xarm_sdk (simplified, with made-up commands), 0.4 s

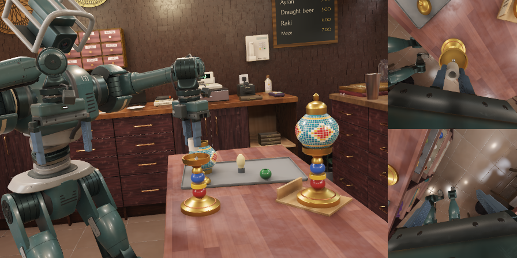R 402 -200 249, 0 0 -100, 0 -100 0, 110. L 503 139 206, -1 1 -100, 98 -18 -1, 28. Base. Camera 1161 -618 430, -64 75 -18, 77 64 -8
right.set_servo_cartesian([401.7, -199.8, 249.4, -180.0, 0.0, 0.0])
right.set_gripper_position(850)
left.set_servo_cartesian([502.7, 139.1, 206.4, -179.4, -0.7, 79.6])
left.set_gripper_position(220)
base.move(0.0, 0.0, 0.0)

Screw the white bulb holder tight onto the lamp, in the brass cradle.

right.set_servo_cartesian([401.9, -199.6, 249.4, -180.0, 0.0, 0.0])
left.set_servo_cartesian([502.7, 127.9, 204.5, -179.5, -0.6, 79.5])
left.set_gripper_position(142)
base.move(0.0, -0.1, 0.0)
